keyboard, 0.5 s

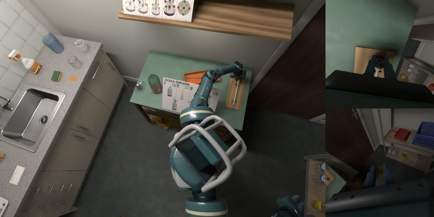R 509 951 -137, 74 60 32, 39 1 -92, 21. L 467 1300 700, 32 95 -1, 90 -31 -30, 22. Base. Camera 1331, -12 93 34, 99 13 0

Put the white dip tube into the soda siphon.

R> x6 L> r15 x7
